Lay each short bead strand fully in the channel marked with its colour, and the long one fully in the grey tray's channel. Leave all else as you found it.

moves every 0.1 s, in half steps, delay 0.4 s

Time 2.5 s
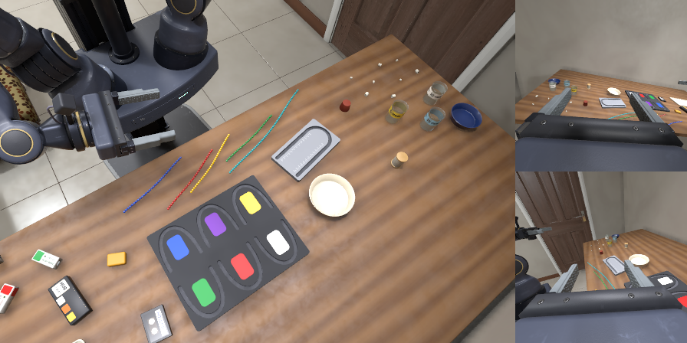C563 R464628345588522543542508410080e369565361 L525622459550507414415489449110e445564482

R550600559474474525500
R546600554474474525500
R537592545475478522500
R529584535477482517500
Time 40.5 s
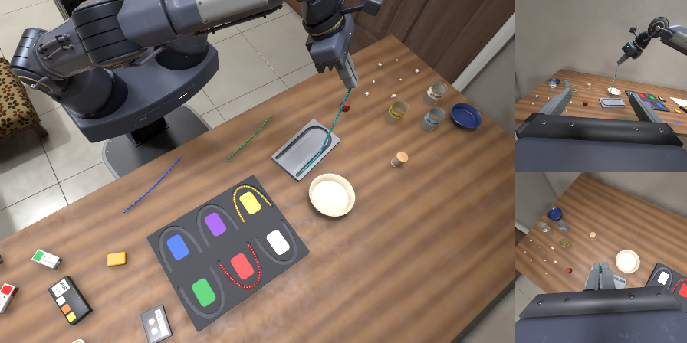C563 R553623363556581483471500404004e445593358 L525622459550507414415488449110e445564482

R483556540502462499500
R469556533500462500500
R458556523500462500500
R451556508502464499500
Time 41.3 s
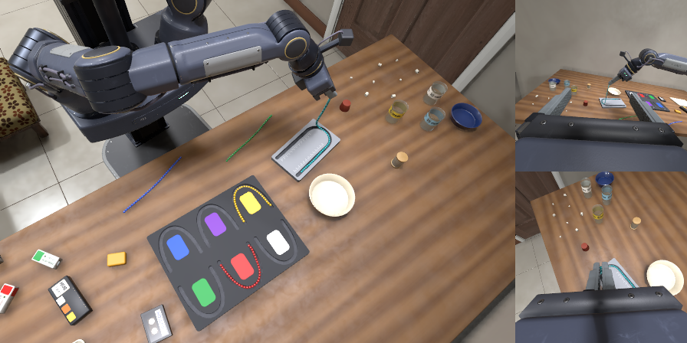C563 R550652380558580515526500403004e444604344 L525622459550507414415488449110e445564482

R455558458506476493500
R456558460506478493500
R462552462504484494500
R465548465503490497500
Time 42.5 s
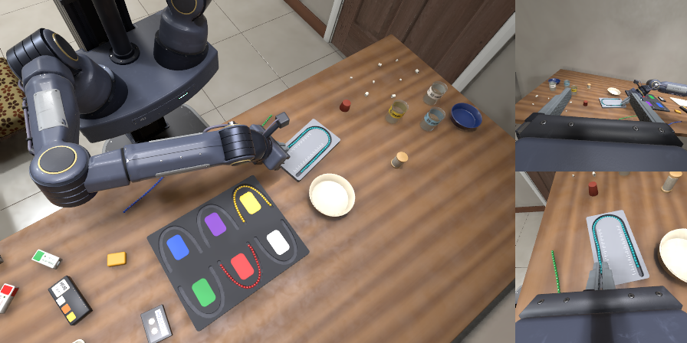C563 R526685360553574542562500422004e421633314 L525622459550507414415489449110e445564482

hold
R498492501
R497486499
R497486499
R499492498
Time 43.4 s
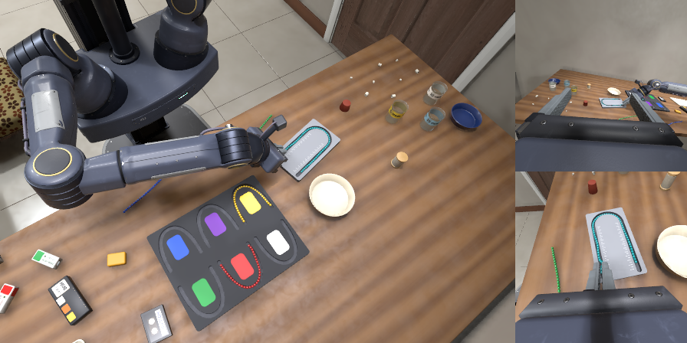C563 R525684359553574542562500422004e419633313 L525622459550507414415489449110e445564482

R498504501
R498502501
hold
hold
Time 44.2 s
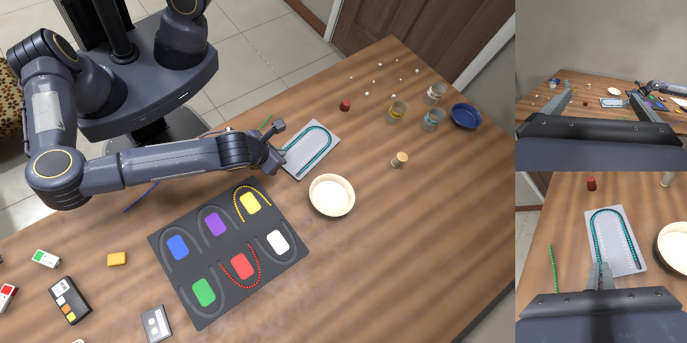C563 R524686358553574542562500422004e418634313 L525622459550507414415489449110e445564482

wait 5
R498492501
R494482501501500497506
R476464500503500497500
R453452497503502497514
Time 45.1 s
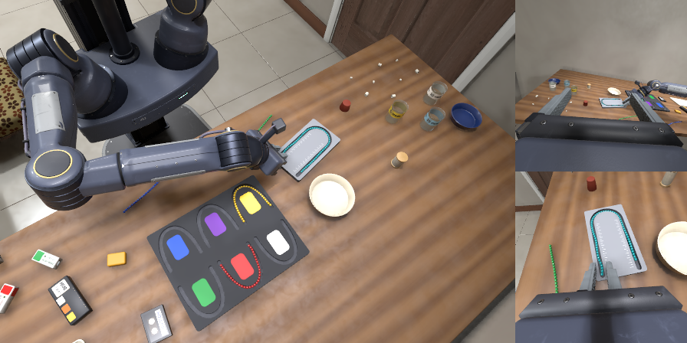C563 R524686358553574542562500422018e418634313 L525622459550507414415489449110e445564482

R421460494505502496500
R395476494506500493503
R390498494506500493500
R396516493504500494500
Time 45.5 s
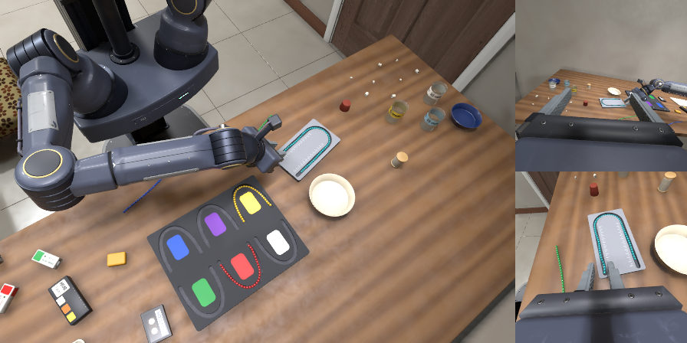C563 R521680358554573542562500421030e416632312 L525622459550507414415488449110e445564482

R424524496503500497500
R449528498503500497500
R476520500
R489510500
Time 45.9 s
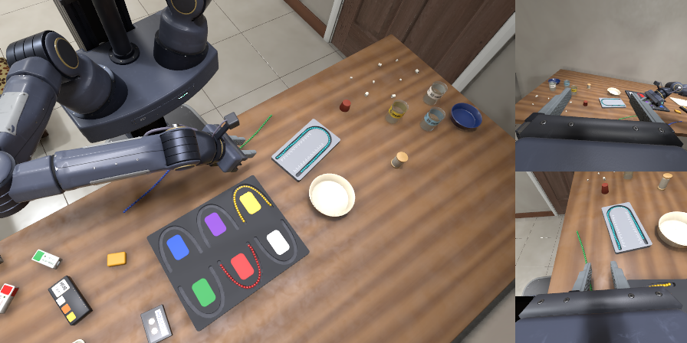C563 R499677356558569544561500421035e394629307 L525622459550507414415489449110e445564482

R496504502
hold
hold
hold
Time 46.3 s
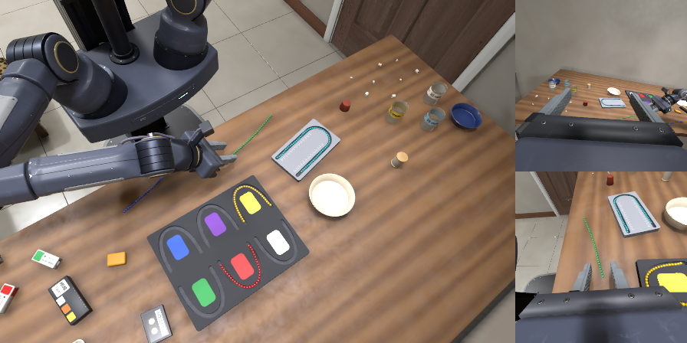C563 R490682355559567545561500421035e382632306 L525622459550507414415489449110e445564482

R500502500500500500483
R498506501
R497514499
R497520499
R498522501
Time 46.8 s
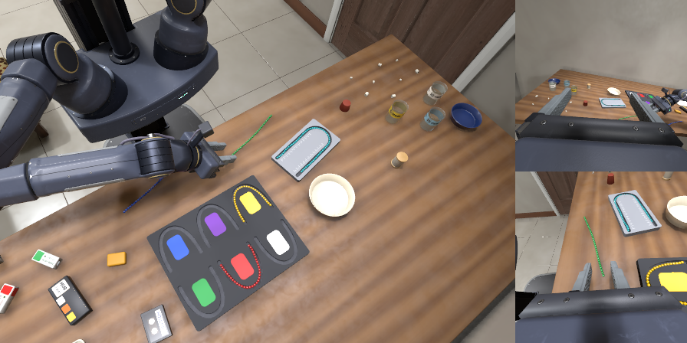C563 R490683356559567545561500421035e381633306 L525622459550507414415489449110e445564482

R498520501
R498512501
hold
R498502501
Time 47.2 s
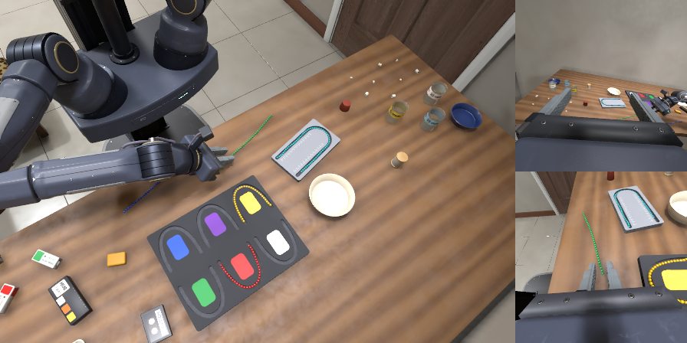C563 R490686355559567545561500421018e381635306 L525622459550507414415489449110e445564482

R498500501500500500482
hold
hold
hold
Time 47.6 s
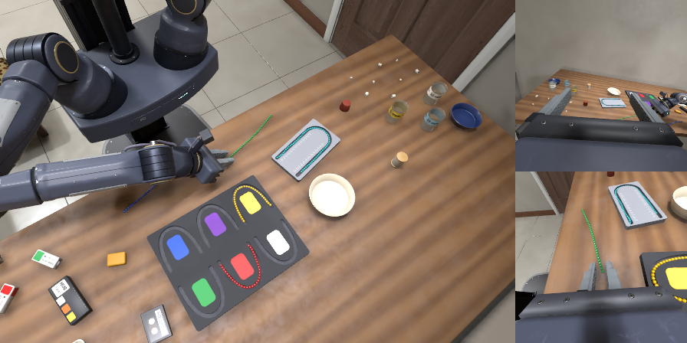C563 R490689355559567545561500421018e381636306 L525622459550507414415489449110e445564482

hold
hold
hold
hold
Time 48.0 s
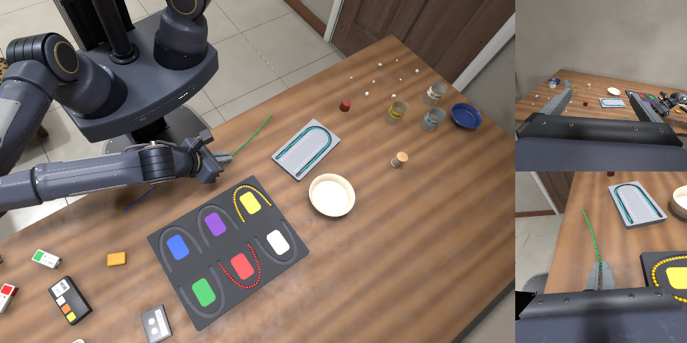C563 R490689355559567545561500421004e381637306 L525622459550507414415489449110e445564482

hold
R500490500
R500478500497502503500
R499460503491506510500e515430509
R500444504488508516500e525404517
R501426502487508519500e524398524
R500416500488510518500
R498408501493514514500
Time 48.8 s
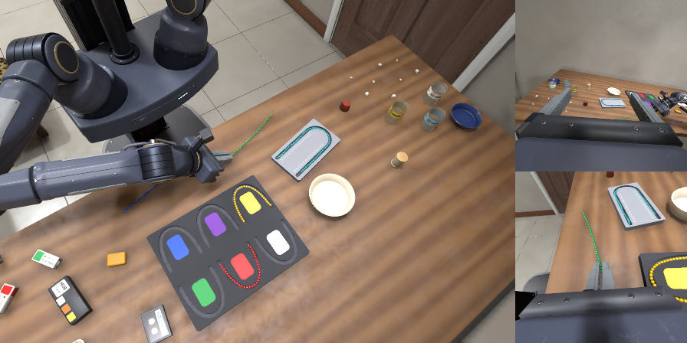C563 R490687355559568544560500420004e382634306 L525622459550507414415489449110e445564482

R499402503496516506500
R501404502499518503500
R500410500500518500500
R497424499500520500500
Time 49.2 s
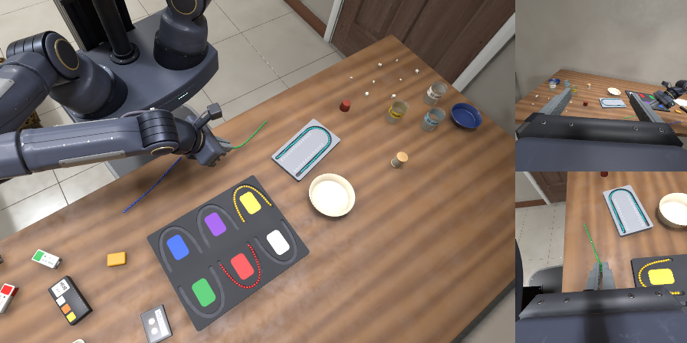C563 R490672355552579534555500416004e386613311 L525622459550507414415489449110e445564482

R497436497500522500500
R497450493500522500500
R496464482500522500500
R493476468500524500500
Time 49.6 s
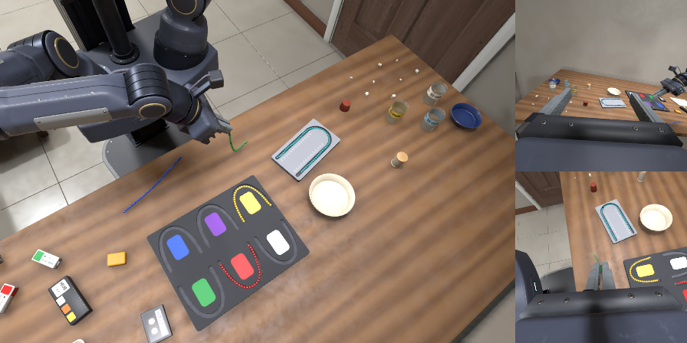C563 R490651355553581525543500410004e384598318 L525622459550507414415489449110e445564482

R489484455500524500500
R482488436499524498500
R480492419500524500500
R475496404500522500500
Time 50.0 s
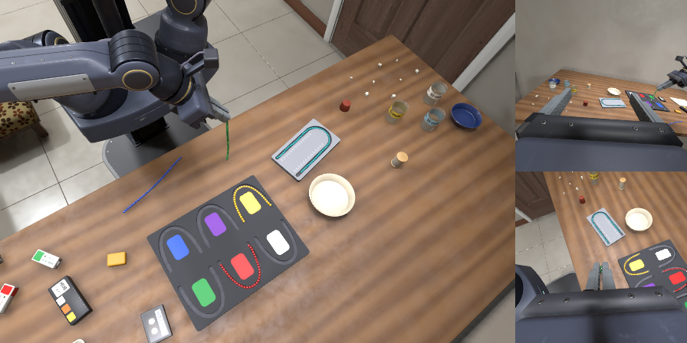C563 R489640353556581516527500404004e381590324 L525622459550507414415489449110e445564482

R474500391498522501500
R472500388498520501500
R473498389500520500500
R474500396500518500500
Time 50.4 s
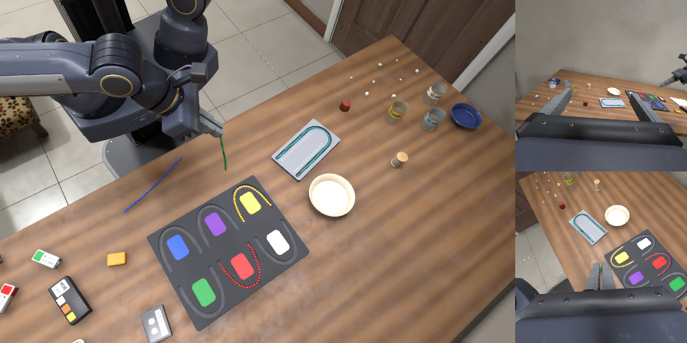C563 R486637340559581506509501400004e374587328 L525622459550507414415489449110e445564482

R477500409498516501500
R482500429498516501500
R487498445499514498500
R489498461499510498500
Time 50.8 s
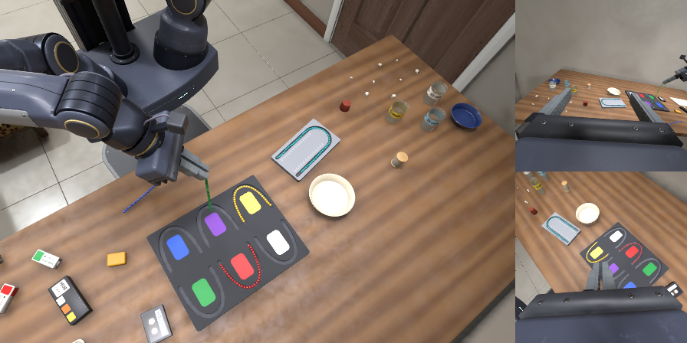C563 R480637315558581497493501400004e368590326 L525622459550507414415489449110e445564482

R493498475500508500500
R497498488500506500500
R498498496
R497498499498502501500
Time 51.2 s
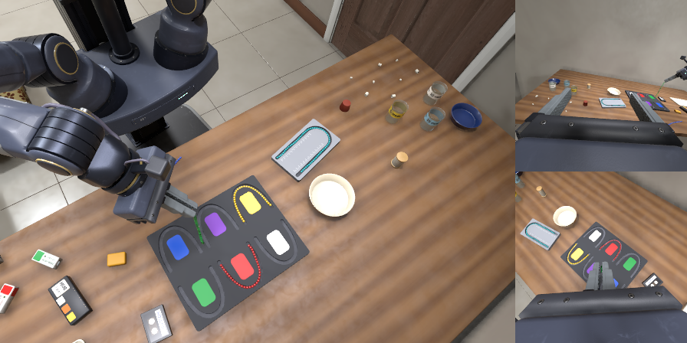C563 R477637298558581490482500402004e367592325 L525622459550507414415489449110e445564482

hold
R501498502500500500500
hold
hold
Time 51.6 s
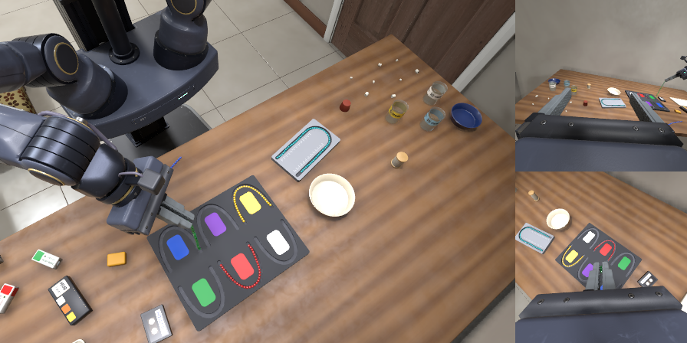C563 R476637294557581487478500403004e367592325 L525622459550507414415489449110e445564482

hold
R499500503
R500500500
hold
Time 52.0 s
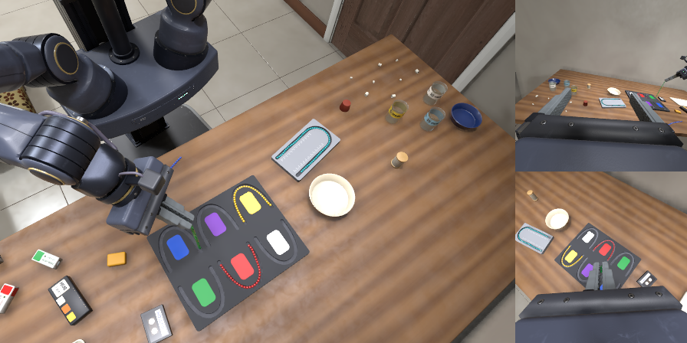C563 R476637294557581487477500403004e367592325 L525622459550507414415489449110e445564482

R503502497
R504504494
R507508490
R510512487
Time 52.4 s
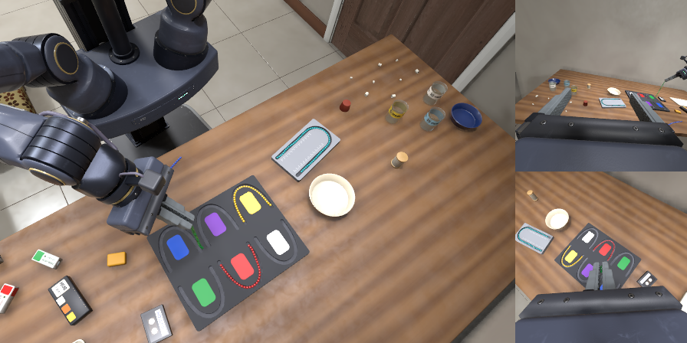C563 R476637294557581487477500403004e368592325 L525622459550507414415489449110e445564482

R512512484
R513508479
R514504478
R516502478
